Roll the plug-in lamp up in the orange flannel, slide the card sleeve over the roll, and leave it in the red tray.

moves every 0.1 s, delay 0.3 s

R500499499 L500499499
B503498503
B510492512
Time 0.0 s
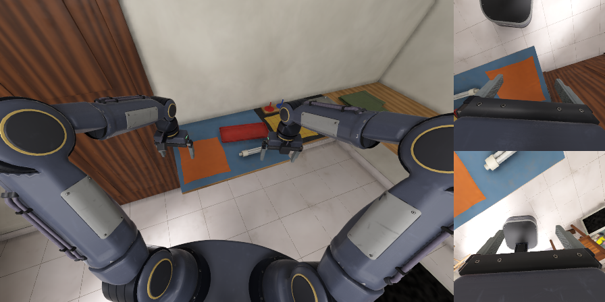C550 R550636352500600500600500492110e576545286 L450637357500600500400500508110e429543290

L501500500 B520485524
R502501501 B531478535
B539472543
B545468551
B549466556
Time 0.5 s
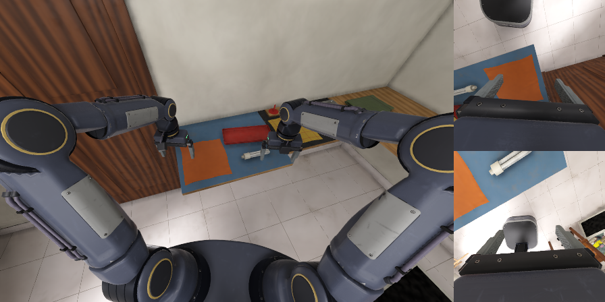C550 R550636353500600500600500492110e577545287 L450637358500600500400500508110e430543291

B551464559
B551464559
B549466555
B544469550
B537474543
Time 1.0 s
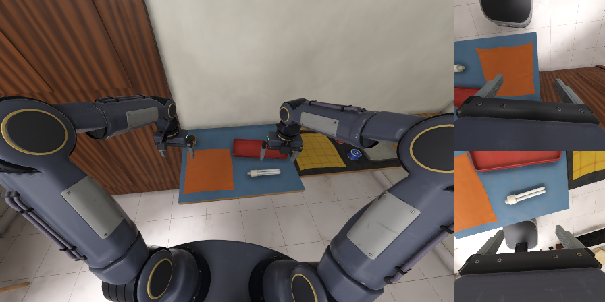C550 R550636353500600500600500492110e576545286 L450637357500600500400500508110e429543290

B528479533
B518486521
B508494510
hold
hold
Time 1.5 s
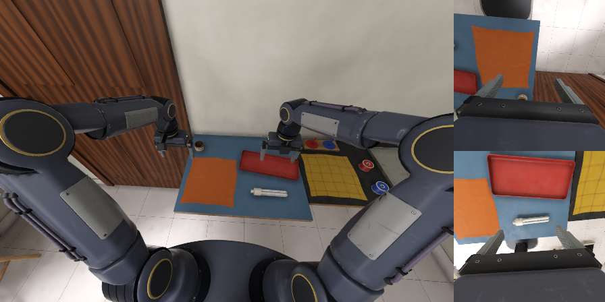C550 R550636352500600500600500492110e576545285 L450637357500600500400500508110e429543289

hold
hold
hold
hold
hold
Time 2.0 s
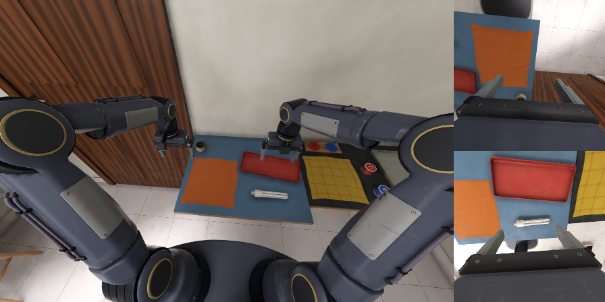C550 R550636352500600500600500492110e576545286 L450637357500600500400500508110e429543290

R497505497500492500460 L496504496500508500460
R495511494500484500460 L492508493500516500460
R493513493500482500460 L490510491500519500460
R493513493500481500500 L490510491500520500500
R494513493500481500500 L490510491500519500500
R494513493500482500461 L491510491501519500460
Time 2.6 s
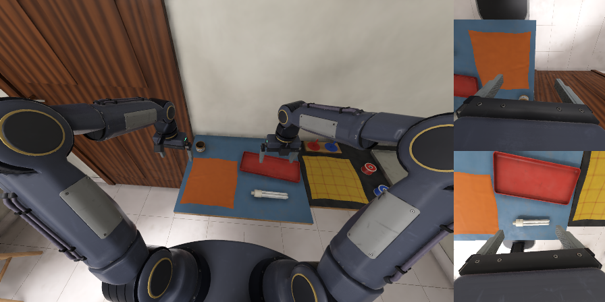C550 R548640351500600500600500510110e577546287 L447640355500600500404500527110e428543289

R494512493500482500500 L491510491501519500460
R493512493501482500500 L490509491500519500468
R494513493501481500500 L490510491500519500500
R494513493500481500500 L490510491500519500500
R494513493500482500500 L491510491500519500500
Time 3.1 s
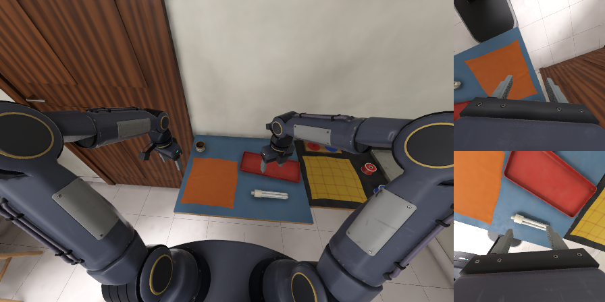C550 R545647348500600500591500541070e577547290 L442645351500600500418500557070e425543288

R493513493500482500500 L491510491500519500500
R494513493500482500500 L490510491500519500500
R494513494500482500500 L490509491500519500500
R494514494500481500500 L491509492500519500500
R494515494500481501500 L491510492500519500500
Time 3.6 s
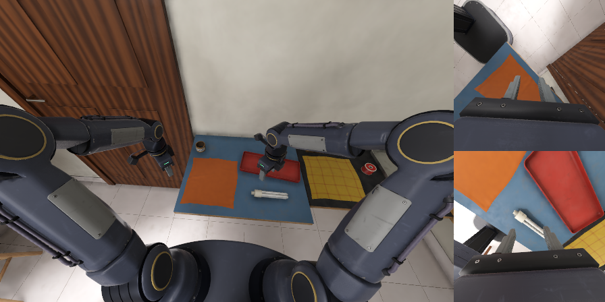C550 R542654345500600500572500570058e578550293 L437651347500600500443500582038e422544287

R495517494500482500500 L491510491501519500500
R495519494500482500500 L490510491501520501500
R495521494500481500500 L490510491500519501500
R497522496500482500500 L491510491500519500500
R498526497501482500500 L491510491500519500500
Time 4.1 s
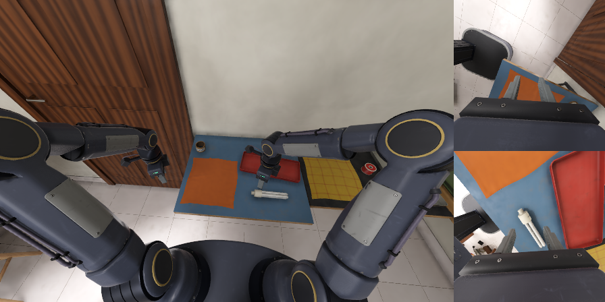C550 R538663342500600500543500590058e578554299 L432657343500600500477500597038e419545286

R499527497501483500500 L492508492500517500500
R499517498500489500500 L495505495500511500500
hold
R500500499
hold
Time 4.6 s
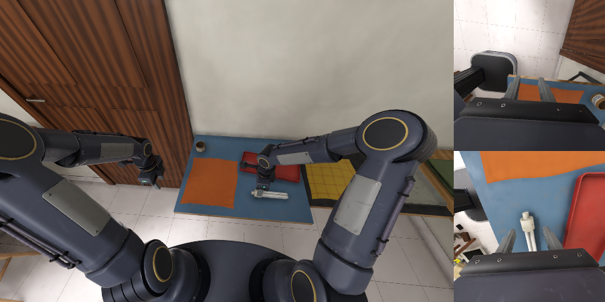C550 R537677340500600500511500599058e577560307 L427662339500600500510500599038e417546286

L500499499
hold
R501499499 L500499498
R501498499 L500498498
hold
hold
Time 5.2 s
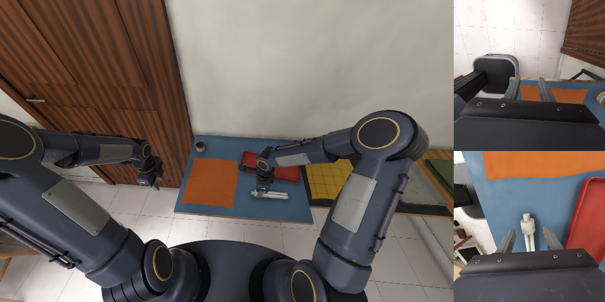C550 R537677340500600500510500599058e577560307 L427663338500600500512500599038e417546286

hold
R500511498
R499523497500499500500
R499528497500498500500
R499525498e496516516
R499515498e499512510
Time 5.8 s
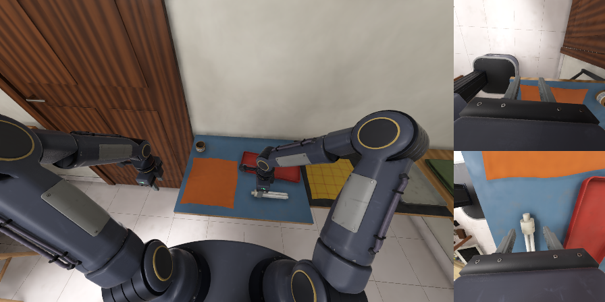C550 R537680340500600500510500599058e576562310 L427662338500600500512500599038e417546286

Re500504503
hold
R500499499500500500472
hold
hold
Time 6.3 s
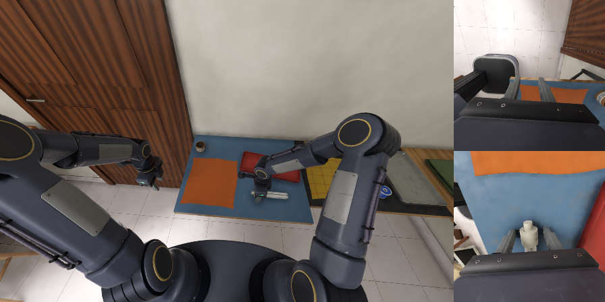C550 R536689339500600500509500600058e575567314 L427662338500600500512500599038e417546286

R501499499
hold
hold
hold
hold
hold
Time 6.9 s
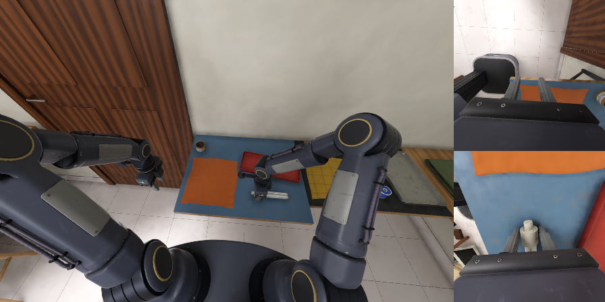C550 R536689339500600500509500600034e575567314 L427662338500600500512500599038e417546286

R500499499500500501496
hold
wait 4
R495485500
R488471501
R482469502
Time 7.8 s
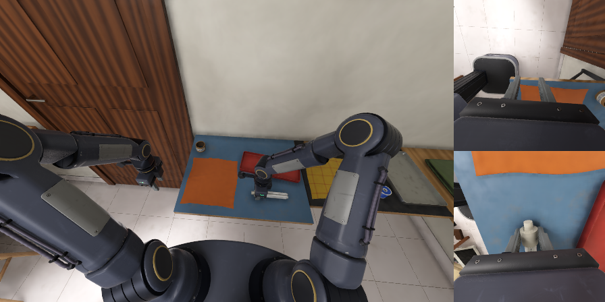C550 R536689339500600500509500600034e575567314 L427662338500600500512500599038e417546286

R476477504
R468485506
R462494507
R456500508
R453503508501501500500
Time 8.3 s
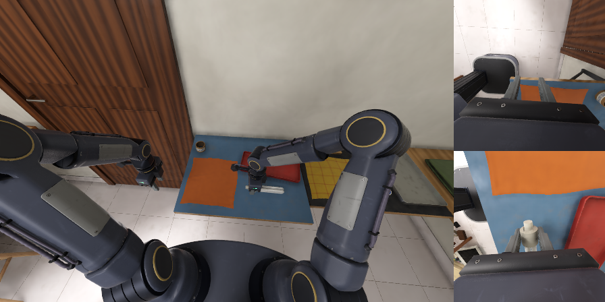C550 R525676341500600500509500600034e571562311 L427662338500600500512500599038e417546286

R452505509
R454505509
R453505509
R454504509500501500500
R453504509
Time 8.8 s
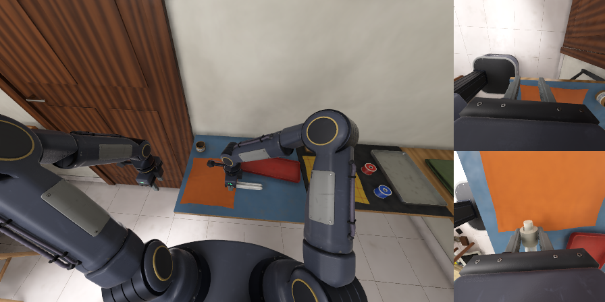C550 R497678347500600500509500600034e553569319 L427662338500600500512500599038e417546286

R453504509
R453504508
R457504508
R474502504
R491500501501501501500
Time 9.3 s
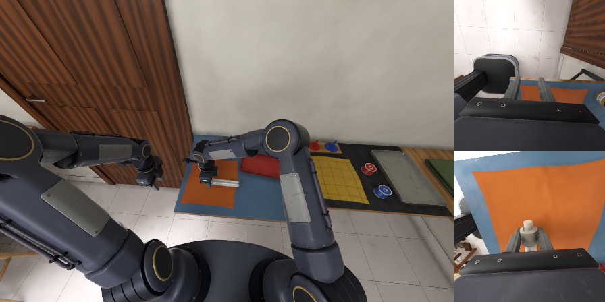C550 R474681352500600499510500599034e532579323 L427662338500600500512500599038e417546286

hold
R502499499500500500500
hold
hold
R501506499
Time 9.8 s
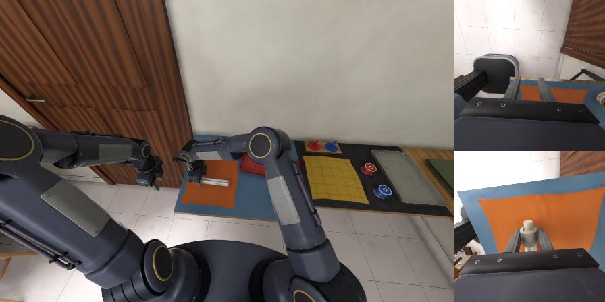C550 R467682353500600500511500599034e527583323 L427662338500600500512500599038e417546286

R501513499
R501516499
R500513500500500500516e498511504
R500508499e500509504
hold
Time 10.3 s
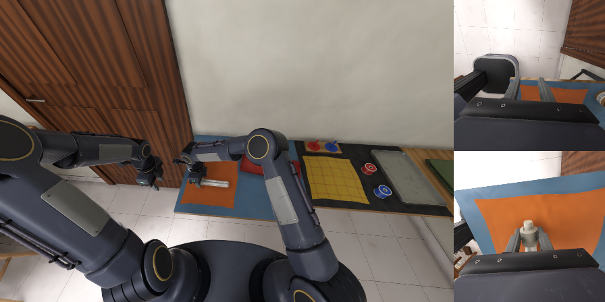C550 R467686353500600500511500599034e526585323 L427662338500600500512500599038e417546286

hold
hold
hold
R502479498
R505461495500500500488 L503500498
R516467486 L515506495
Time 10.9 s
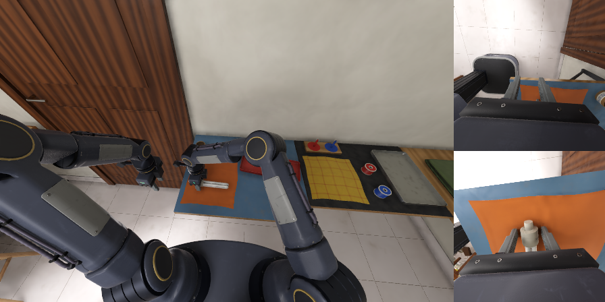C550 R467688353500600500511500599050e526588324 L427663338500600500512500599038e417546286

R527486475 L528513492
R535497469 L535515491
R538501466 L534515491500499500500
R540502463 L535516490
R538504464500500500500 L535516490
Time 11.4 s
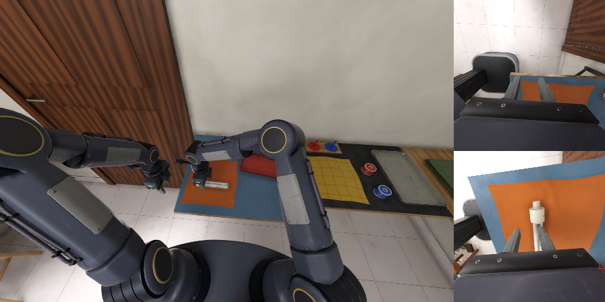C550 R477677344500600500511500599038e536573320 L436667336500600500512500599038e419547290

R532514470 L533517491
R526522477 L531520492
R515517486 L527524493
L522526493
L512516495
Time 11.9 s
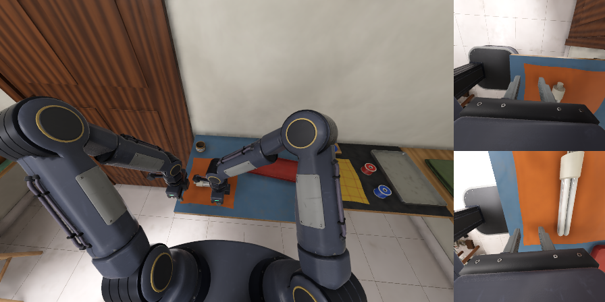C550 R494683328500600500511500599038e544565316 L454677332500600500511500599038e428550303

L504505498
hold
hold
R500507498 L500507499
R500514497 L500513498
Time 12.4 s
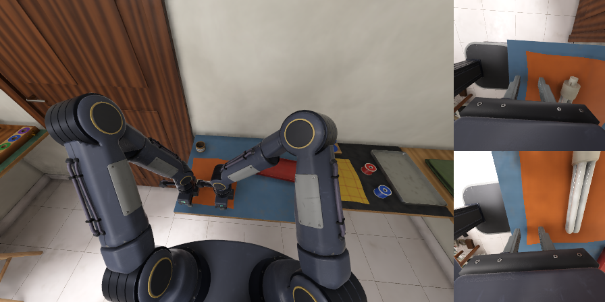C550 R496685326500600500511500599038e544565316 L460685330500600500511500599038e436554311

R500514497 L501513498
R501510498 L501510499
R501505498 L500505499
L500504499
R501504498499500500462 L500503499500500500462
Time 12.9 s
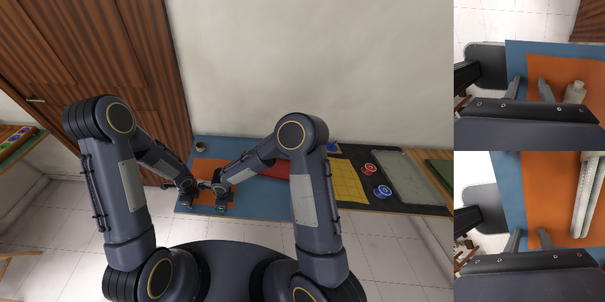C550 R495690326500600500511500599038e540567317 L460690330500600500511500599038e439557315

hold
hold
hold
hold
hold
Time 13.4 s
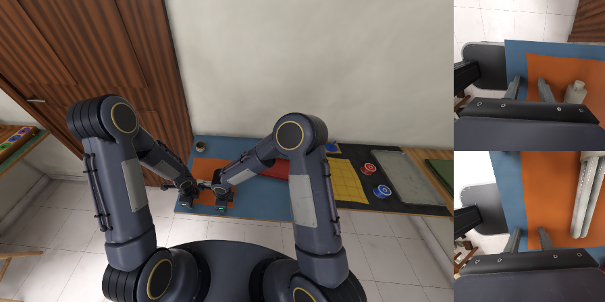C550 R495690326500600501511499599038e540567317 L460690330500600501511499599037e440556316

hold
R501505497
hold
hold
R500501489e500501500 L498500489
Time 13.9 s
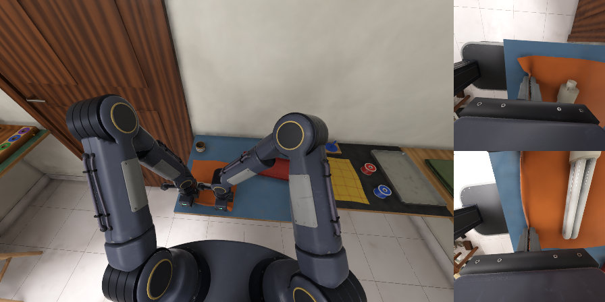C550 R495690326500600501511499599002e540567317 L460690330500600501511499599002e440556315

R498498480e497497496 L497497480
R497495476 L496494477
R497493478 L497491478
R497491479 L497491479
R498490482 L497491482499500501500
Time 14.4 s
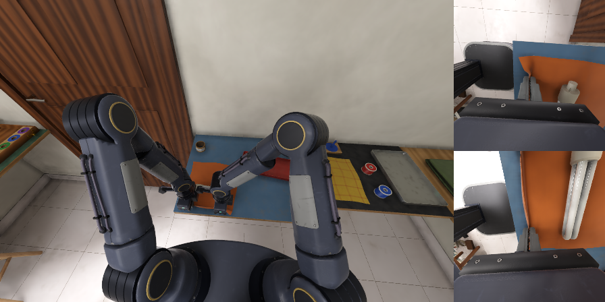C550 R495688320500600500511500599002e539565315 L459688324500600501511499599002e441554312

R500486496496500500500 L499487497496500501500
R502483513492500501500 L501483513493500501500
R503482522490500501500 L502483521491499501500
R503484523490500501500 L503484521490500501500
R503489522488500501500 L503488521488500501500
